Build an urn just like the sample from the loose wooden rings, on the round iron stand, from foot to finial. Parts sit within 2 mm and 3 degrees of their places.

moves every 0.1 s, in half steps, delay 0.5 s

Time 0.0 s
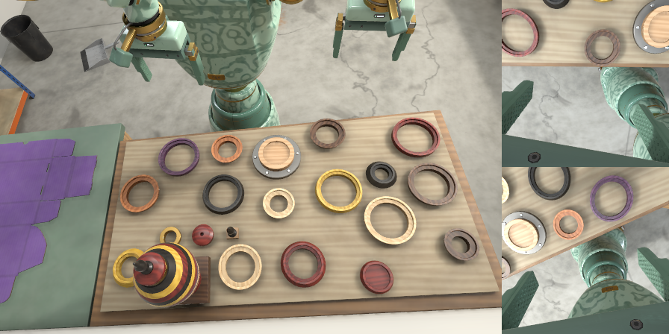C565 R447622357500600500402500518110e383578390 L547628370500600500402500518110e576574437

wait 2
L503502503500498502500
L507506504499496504500
L511512505498494508500e520528509
R500498502 L513518505498492510500e528542511
L513524505497492512500e532552512
L509532504497492514500e532560510
L504536501496492516500e534568504
L495540497498494516500e534574496
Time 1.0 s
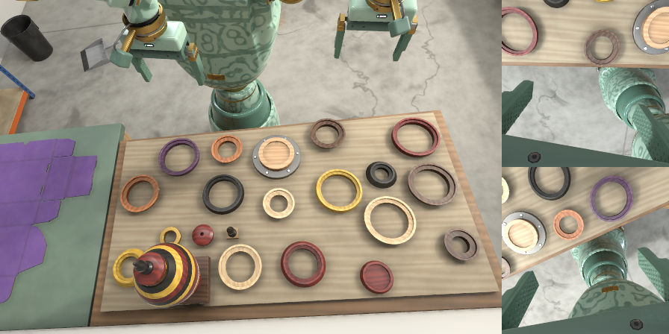C565 R446622357500600500402500518110e383578390 L548629371498600500401498516110e577575438

L485544492498498516500e531580483
L475544485499500514500e528582472
L464542481497504512500e520580460
L452538476498508510500e515574448
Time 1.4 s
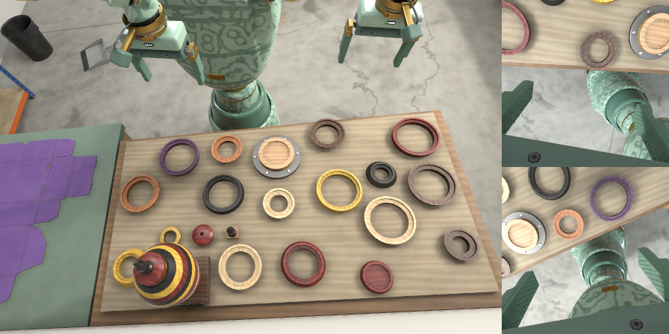C565 R446622357500600500402500518110e383578390 L551635371488599496401488510110e583586440

L445530472496512507500e507564438
L439522470495514503500e501550430
L437514472494514499500e496534427
L439506472491514494500e490518425
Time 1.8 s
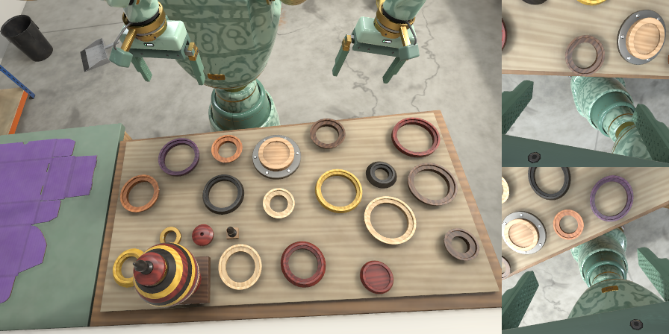C565 R447622357500600500402500518110e383578390 L547644369476597494403477509110e590603437

L443500473490516489500e484510426
Re500500502 L449496475489514487500e480498431
L456492477489512487500e480488439
Re502498500 L464486481487510484500e480476450
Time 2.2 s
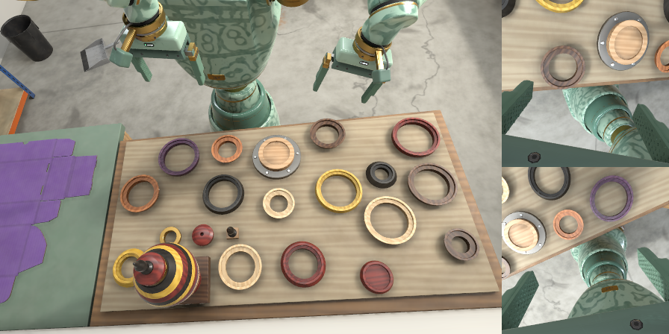C565 R447622357500600500402500518110e383578390 L535651363472596494405473518110e592617424

L470488486489508485500e479476460
L478486488489508487500e483476471
L484488490490506489500e485478478
L492490492494502492500e489482485
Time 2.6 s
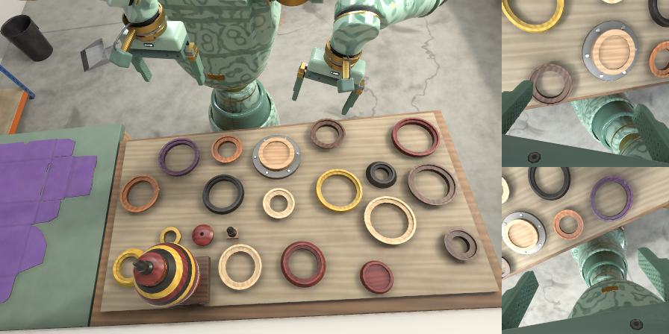C565 R446622357500600500402500518110e383578390 L524651357479597490406483530110e589619408

L495494497495502495500e492490490
hold
hold
hold
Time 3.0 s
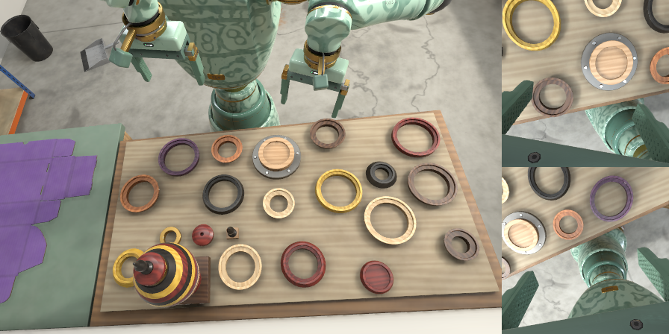C565 R446622357500600500402500518110e383578390 L518648354489598483407496537110e584614399

hold
hold
R501500502500500498500
R503500503501502496500
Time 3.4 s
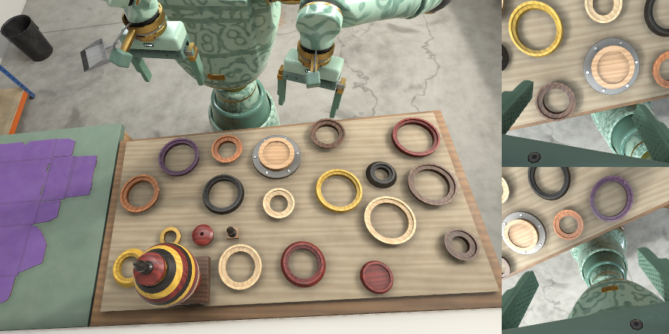C565 R446622357500600500402500518110e383578390 L517648353492598480407500538110e583612397

R503500503502506492500
R507500506505508487500e485502502
R510500509506510483500e481502503
R514498510507512479500e476502504
R518496511511516474500e472506503
R521494514514522468500e468506504
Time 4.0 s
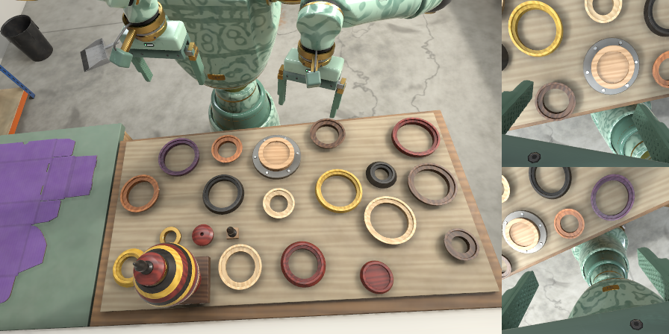C565 R447622358502600501402502519110e383578390 L517648353492598481407500538110e583612397

R523488514519526464500e461508507
R527478515522530460500e459510508
R532470514527536457500e457516508
R532460512533542452500e452516511
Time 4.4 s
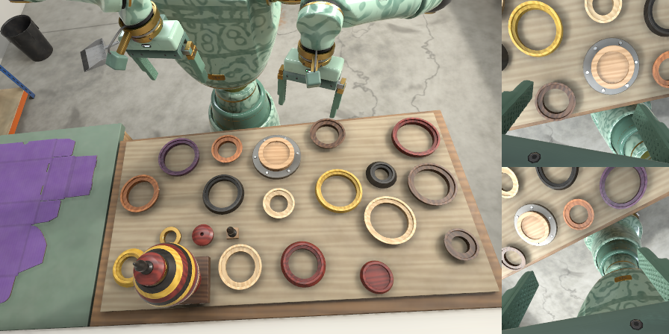C565 R449622359514599504404512526110e379579390 L517648353492598480407500538110e583612397

R529448507540546448500e449516514
R523436500547550446500e446518517
R515426489555554444500e446522519
R506416477562558441500e443524523
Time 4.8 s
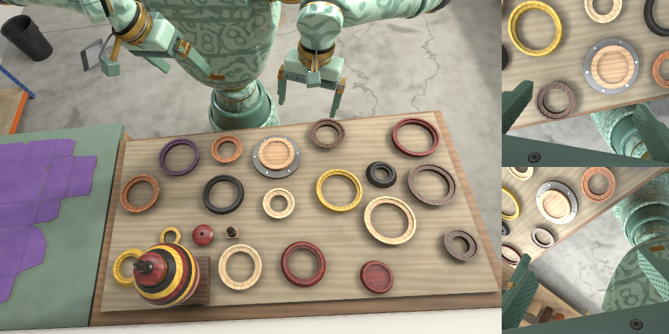C565 R454620362540591512417531546110e371581392 L517648353492598481407500538110e583612397

R491412461571562439500e444524525
R470412445580564437500e443526529
R448422429586564437500e443532531
R427434414591564434500e444534533
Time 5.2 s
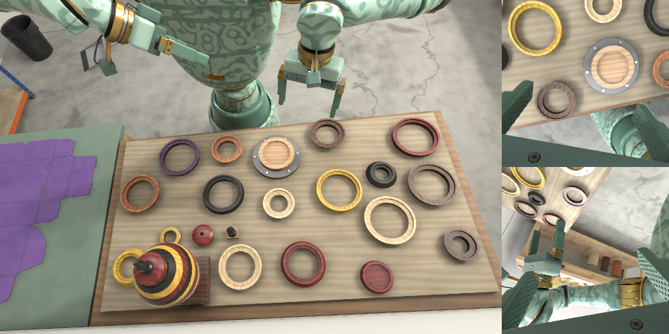C565 R461609363574566515452537579110e361584395 L517648353492598481407500538110e583612397

R406454406595564433500
R386480403599564432500
R369512407602564431500
R357542419602562431500
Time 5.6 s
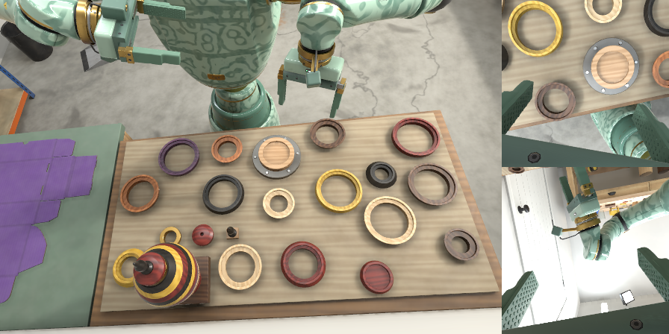C565 R459591355597523498503498600110e349588400 L517648353492598481407500538110e583612397

R355566435602562431500
R362582457599562432500e467526543
R374592485595562433500e471522542
R388596509588560437500e475516541
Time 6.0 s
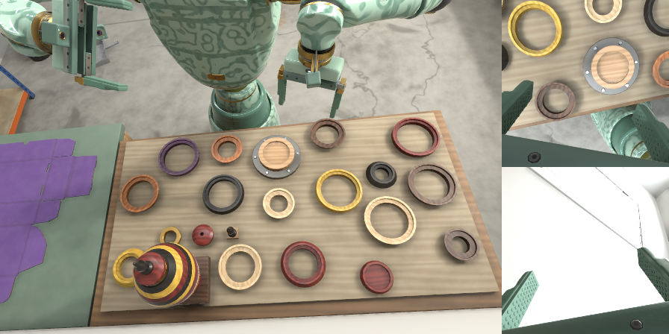C565 R439582335589492455526427564110e337595408 L517648353492598481407500538110e583612397

R402596531582558442500e480512538
R416598549579556450500e481514536
R428596566573554456500e485510533
R439590580569552464500e486512532
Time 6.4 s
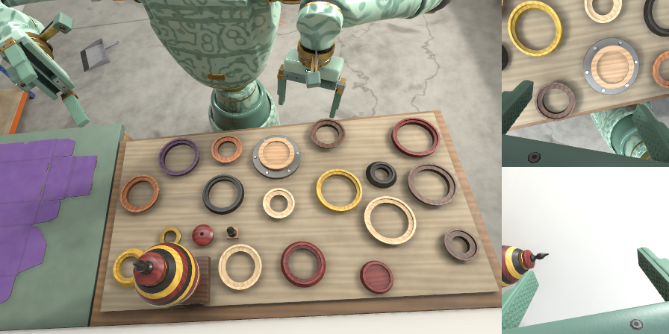C565 R409595321556504417490401488110e329601418 L517648353492598481407500538110e583612397

R447582588566550469500e488508530
R454572594560546476500e491508529
R462560596554542483500e491508527
R468550593551538486500e493510521
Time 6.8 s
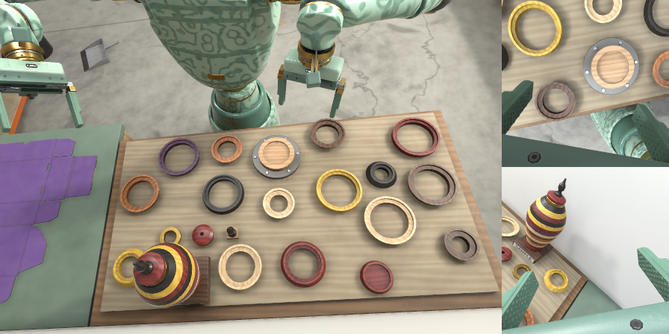C565 R387616327527541413438439452110e324605427 L517648353492598481407500538110e583612397

R473542590546532491500e495506521
R478534581538528495500e496506517 L500500500
R480524573533524498500e496506516
R482518564529520499500e496504516
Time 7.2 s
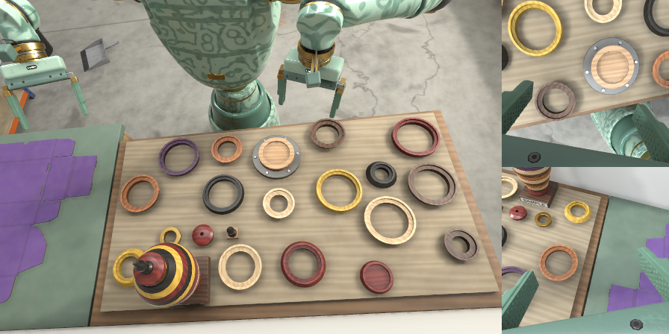C565 R375634345513573433410480461110e321607434 L517648353492598481407500538110e583612397

R486514554523516500500e497506512
R489508545518512500500
R490504532514508501500
R494504523510506500500
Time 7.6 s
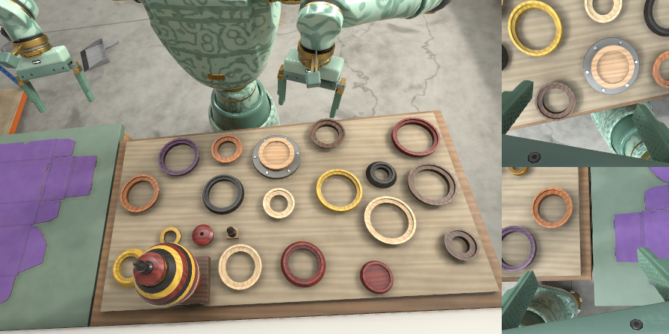C565 R369644364505591458402497481110e319610440 L517648353492598481407500538110e583612397

R497502514506504501500
R499500506
hold
hold
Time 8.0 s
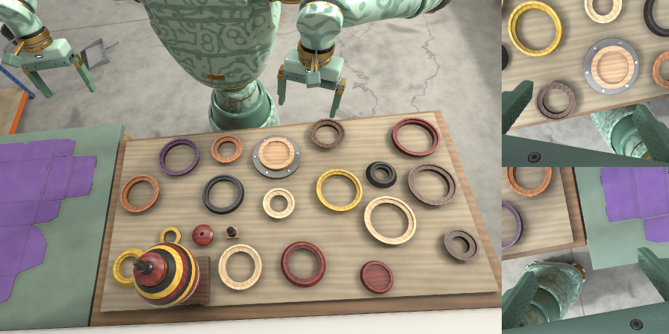C565 R366647377502597474400500494110e318611443 L517648353492598481407500538110e583612397

hold
B503506505
B508517514
B513530524
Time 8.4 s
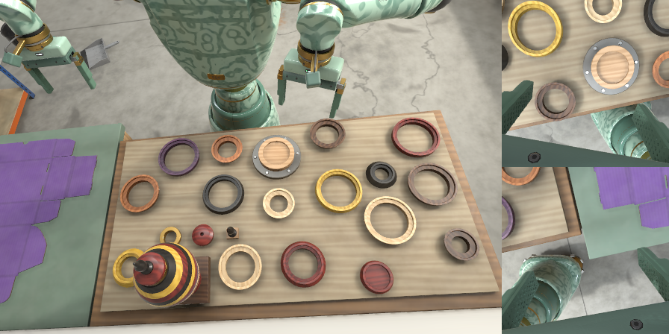C565 R365648380500598479400500497110e318611444 L517648353492598481407500538110e583612397

B518542534
B522550540
B523554543
B522553542
B520547538
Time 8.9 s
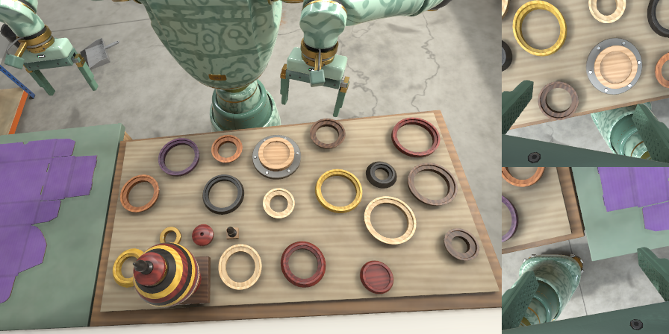C565 R368648377501598479400500495110e321611439 L520647352493598480407500536110e587612397

B516537530
B511525521
B505511509
hold
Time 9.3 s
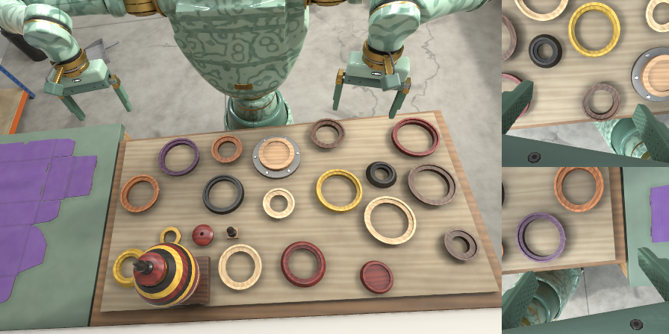C565 R398648355503598479401500484110e343611412 L552648348495598480403500525110e612612400

hold
hold
hold
E499500
